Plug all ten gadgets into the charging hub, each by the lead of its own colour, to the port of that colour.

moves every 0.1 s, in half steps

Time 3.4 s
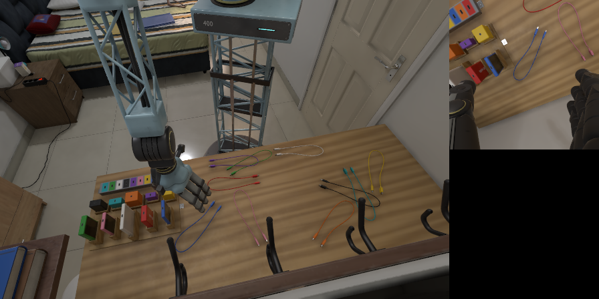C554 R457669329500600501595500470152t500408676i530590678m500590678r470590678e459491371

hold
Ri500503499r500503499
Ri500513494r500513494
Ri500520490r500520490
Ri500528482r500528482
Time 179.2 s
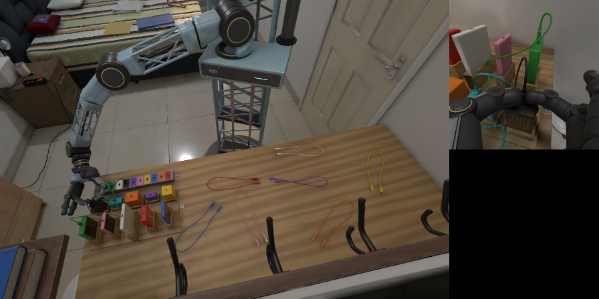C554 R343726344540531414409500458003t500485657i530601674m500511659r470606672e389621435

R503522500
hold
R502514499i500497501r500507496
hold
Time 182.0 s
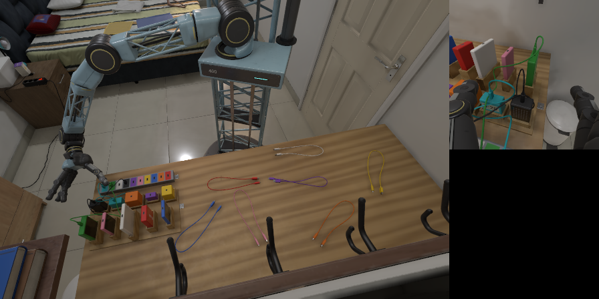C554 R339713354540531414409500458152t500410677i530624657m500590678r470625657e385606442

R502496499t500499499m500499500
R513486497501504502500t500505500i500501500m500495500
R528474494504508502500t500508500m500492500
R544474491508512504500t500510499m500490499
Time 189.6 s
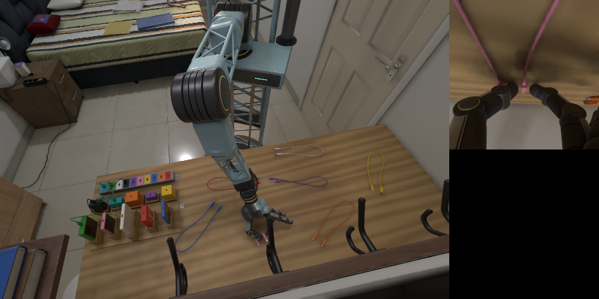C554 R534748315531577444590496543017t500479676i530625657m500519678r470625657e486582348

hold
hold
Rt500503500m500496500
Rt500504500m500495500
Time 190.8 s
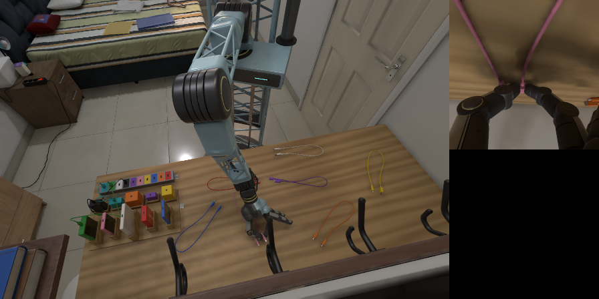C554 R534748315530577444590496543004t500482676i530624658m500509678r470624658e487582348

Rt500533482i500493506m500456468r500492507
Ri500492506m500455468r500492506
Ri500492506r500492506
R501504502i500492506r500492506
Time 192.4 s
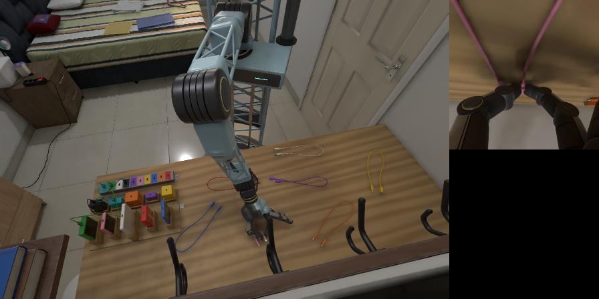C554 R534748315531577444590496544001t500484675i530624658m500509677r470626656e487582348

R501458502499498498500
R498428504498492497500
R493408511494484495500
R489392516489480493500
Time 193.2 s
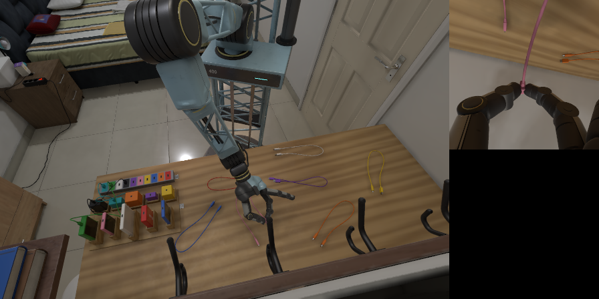C554 R532705321545567441582496558001t500484675i530624658m500509677r470626656e471549361

R490376523492492496500
R489376521495484496500e470392576
R490386520496480495500
R493428513498486497500
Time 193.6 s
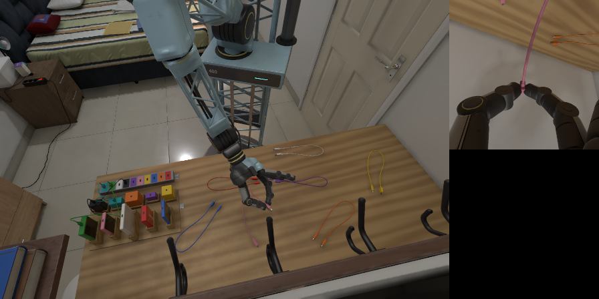C554 R530680325552564443575497566001t500484675i530624658m500509677r470626656e465526376

hold
hold
hold
hold
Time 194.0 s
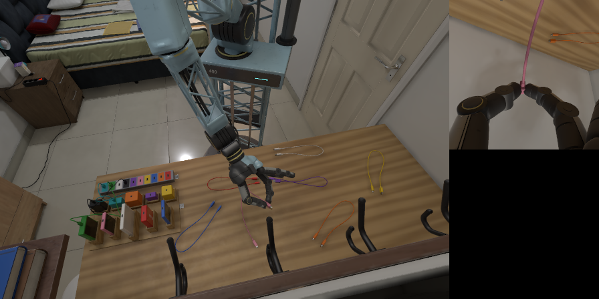C554 R530679325553564444574497567001t500484675i530624658m500509677r470626656e464524379

R493446511500490497500
R492398519499480496500
R488386527499478496500
R488402524502480496500
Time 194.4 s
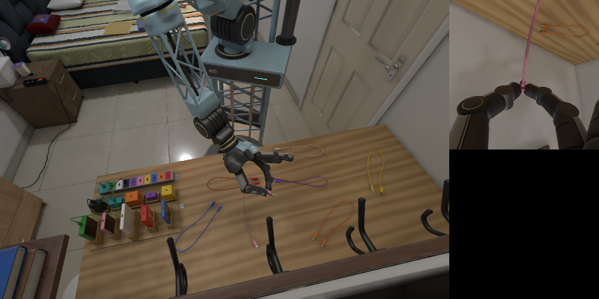C554 R528660330561562451566495575001t500484675i530624658m500509677r470626656e457512393

R490414520502480496500
R490420526501480494500e513442569
R489424531501480494500e543440555
R493424533501476494500e542446554
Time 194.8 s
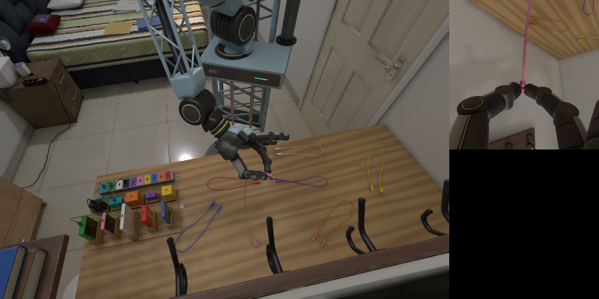C554 R527643335569560461554493584001t500484675i530624658m500509677r470626656e459499409

R489420541501472492500e535452559
R483414553501466492500e535454559
R481414567499460493500
R483420576501456494500
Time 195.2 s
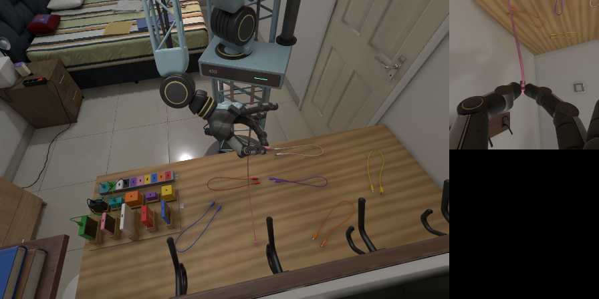C554 R523625348580557480531491595001t500484675i530624658m500509677r470626656e467488422

R482434585502454499500
R480446592501452502500
R479458594500450503500
R475470592501448504500
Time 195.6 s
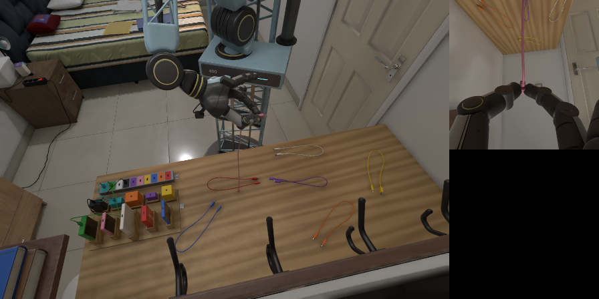C554 R519614368581558508497492600001t500484675i530624658m500509677r470626656e474482432

R470486592502448509500
R464502591501448512500
R460518586501448514500
R457534579501448514500
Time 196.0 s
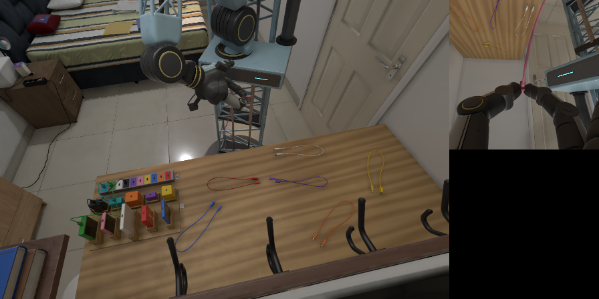C554 R510616388567565535462490592001t500484675i530624658m500509677r470626656e477480435

R453550570499450516500
R447562562496452518500e484512477
R441570551495452519500
R433574541492454519500
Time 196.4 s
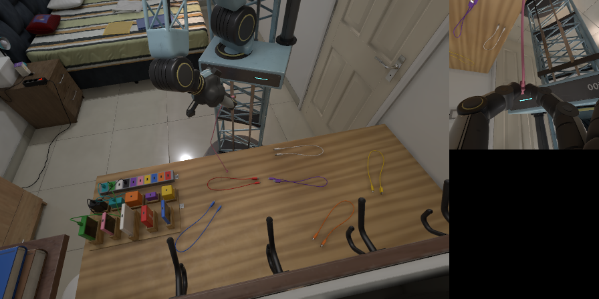C554 R498630401544573553434487574001t500484675i530624658m500509677r470626656e474483430

R426574529489456519500
R422574520489458519500
R418572508486458518500
R414570500482458516500
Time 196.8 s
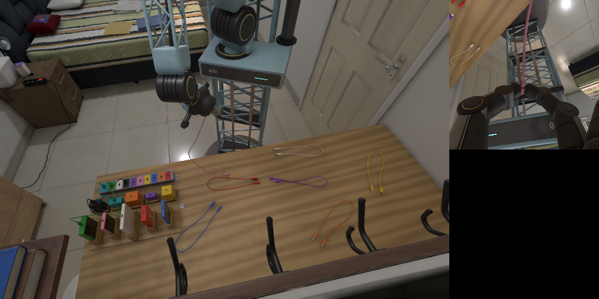C554 R480646404519581555416484552001t500484675i530624658m500509677r470626656e470487422

R414568493478460514500e481516482
R411566490477462513500
R409566487475464510500
R409566484471466508500
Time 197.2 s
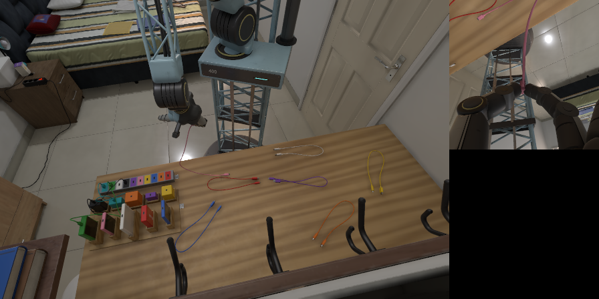C554 R460661402500590543406486530001t500484675i530624658m500509677r470626656e465491418

R408564485465468507500
R406562487461472505500
R406560487458476502500e459514512
R409558487456478501500e452520510
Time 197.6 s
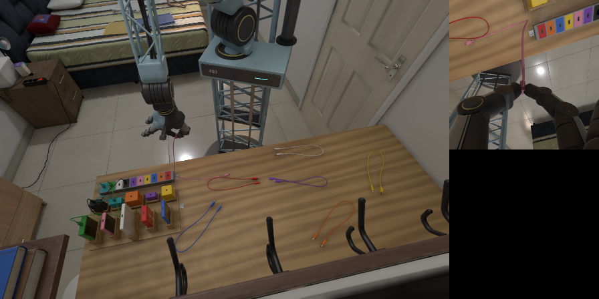C554 R440675398494599516401491514001t500484675i530624658m500509677r470626656e456495419

R413556489453482501500
R419554490453486498500
R417552488453490498500e442546487
R413552489452492500500e422558494
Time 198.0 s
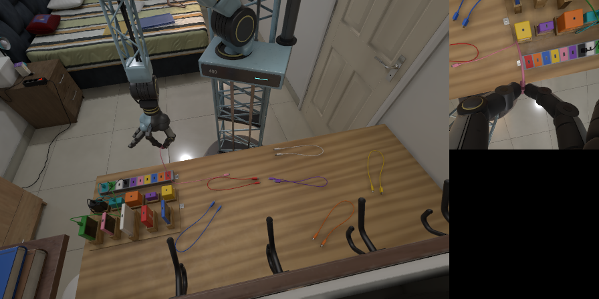C554 R423687394496598482400497506001t500484675i530624658m500509677r470626656e442503419

R409552490450492498500e405574505
R409554487452490497500e392586518
R412558487455490497500e384598534
R411558486456492499500
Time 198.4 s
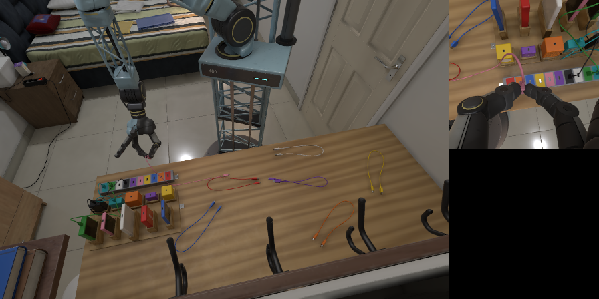C554 R404699390502587451400501499001t500484675i530624658m500509677r470626656e420521423

R409560484459494499500
R410562481463494501500
R417564478466496501500
R433566479471496502500
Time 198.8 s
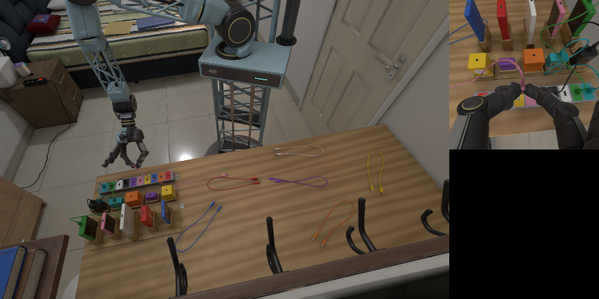C554 R386712385505572431400501494001t500484675i530624658m500509677r470626656e400544433

R452566484478498502500
R474554490487500500500
R489538496
R497518500497502502500
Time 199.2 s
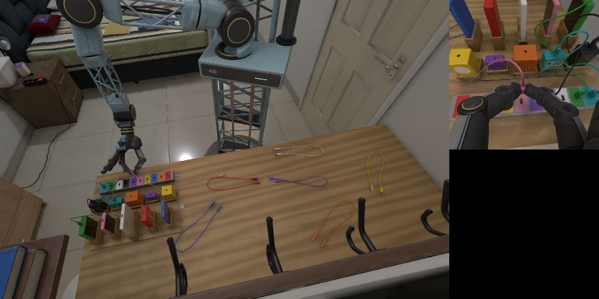C554 R382723383506566425400501493001t500484675i530624658m500509677r470626656e392561436

hold
hold
hold
R500522503500496503500
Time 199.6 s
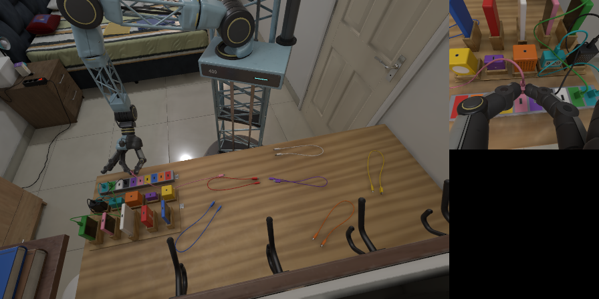C554 R381723383505566425400500493001t500484675i530624658m500509677r470626656e392562436

R501544507499494506500
R502554509498492507500
R502550509498492507500
R501538504
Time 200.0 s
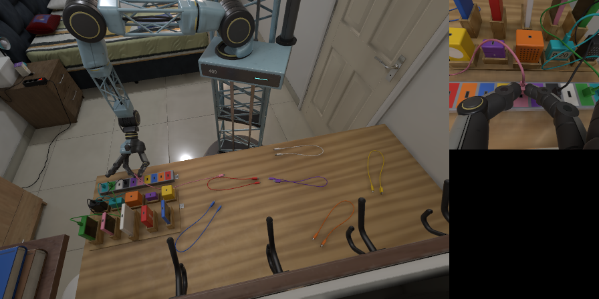C554 R382734385507565424401495487001t500484675i530624658m500509677r470626656e389572436

R501524502
R500514500501500502500
R500510500
R500510500
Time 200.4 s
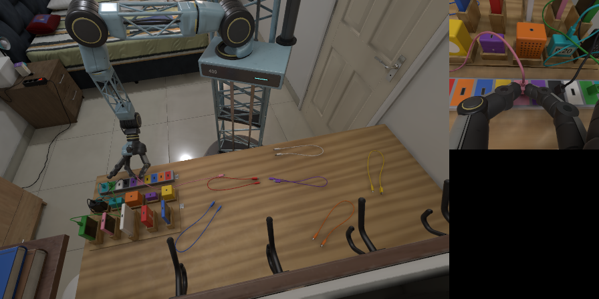C554 R382737385507565425401495487001t500484675i530624658m500509677r470626656e388576436

R500510500
hold
R500504500
hold
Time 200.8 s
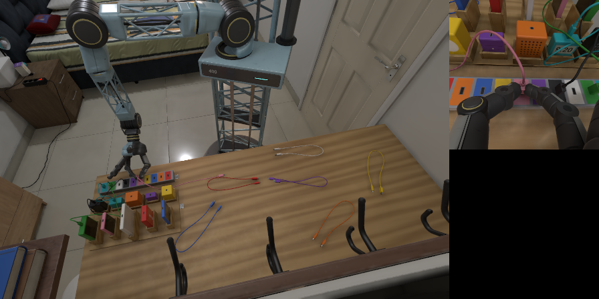C554 R382738385507565424401495487001t500484675i530624658m500509677r470626656e388577436

hold
R502510499
R500516497
R500518497
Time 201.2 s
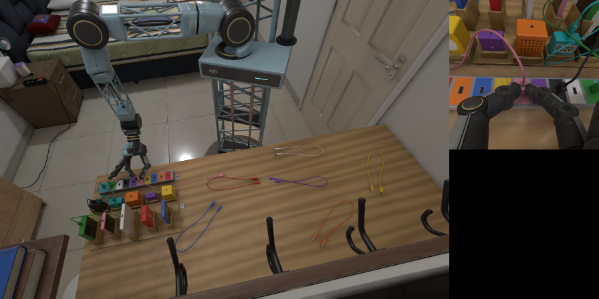C554 R382739385507565424401495487001t500484675i530624658m500509677r470626656e388578436

R502520496
R500516497
R500514497
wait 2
R500508497t500516493i500501499m500475487
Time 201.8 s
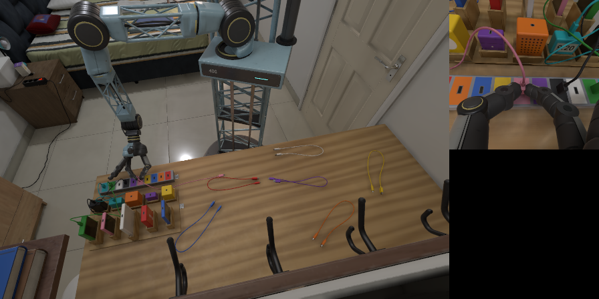C554 R382740385506565424401495487001t500484675i530624658m500509677r470626656e388579436

R500502497t500499500i500501500m500499500
R500500500m500500501
R500498503m500500499
R500492510t500500499i500499501m500500499
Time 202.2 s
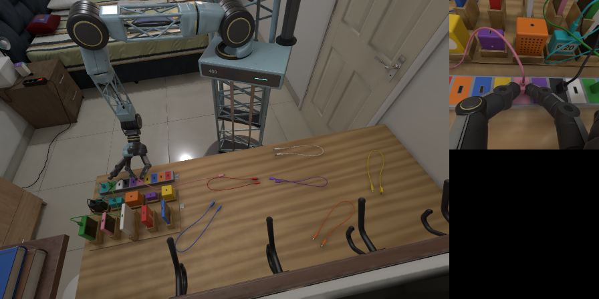C554 R382739385506565425401495487006t500482675i530624657m500511679r470626656e388578436

R499484516i500497503m500500499
R498472524t500498499i500497503m500502499
R498460527t500498500i500500501
R499452521t500498501i500503498m500506500r500499501
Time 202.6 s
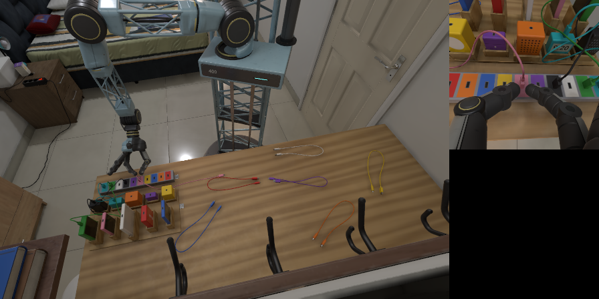C554 R381734390506565425401495487008t500481674i530622660m500513677r470626656e388573438

R499448516m500505501
R500448513t500500501
R500450513
R499470508
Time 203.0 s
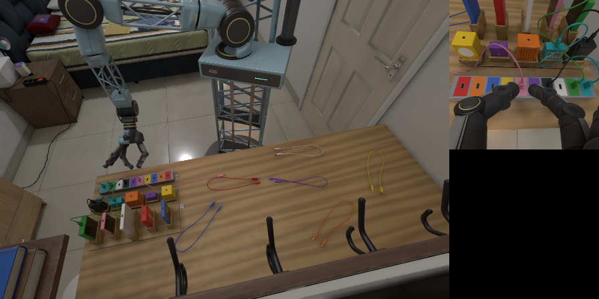C554 R381722393506565425401494487013t500480675i530624657m500517678r470625656e390562440

hold
hold
R500500500
hold
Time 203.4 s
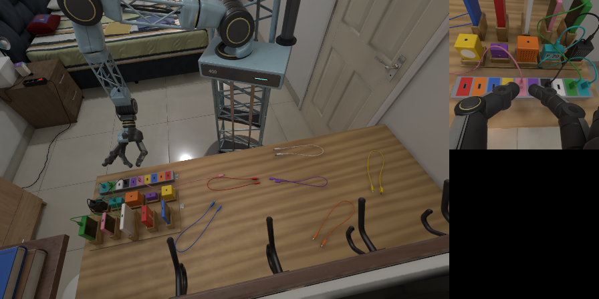C554 R381721393506565425401495487013t500480676i530624657m500517678r470625656e391561440

hold
R500498500
hold
hold
hold
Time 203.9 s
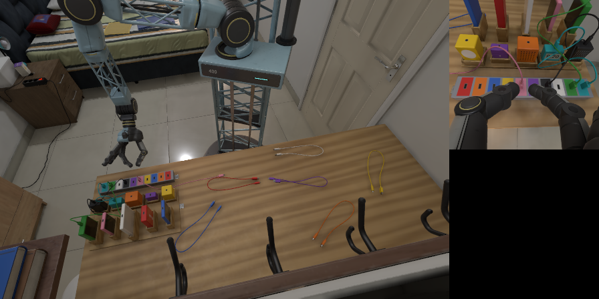C554 R381721393506565425401495487013t500480676i530624657m500517678r470625656e391560440

Rt500499500m500501500
Rt500489504m500511503
Rt500470508m500534507
Rt500442505m500558504
Rt500441499m500561497
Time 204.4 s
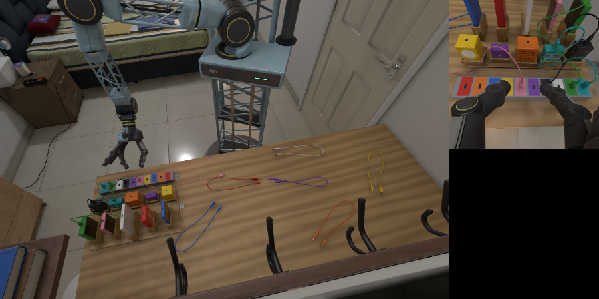C554 R381721393506565425401495487067t500456683i530624657m500547685r470625656e391560440

Rt500451493m500543493
Rt500471492m500522494
hold
hold
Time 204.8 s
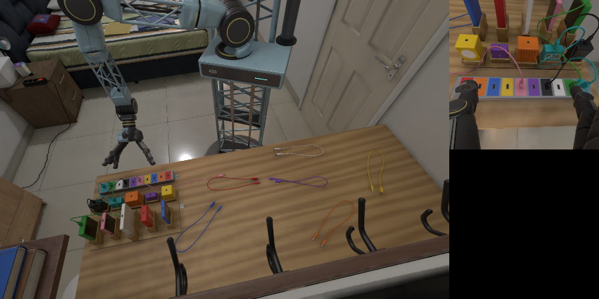C554 R381721393506565425401495487152t500409677i530624657m500590679r470625656e391560440

R514490499503504500500t500500499m500499500
R529480498506510501500t500505500m500495500
R546480497514518502500t500508500m500492500e520452490
R559488495521526501500t500510499m500490499e524450482
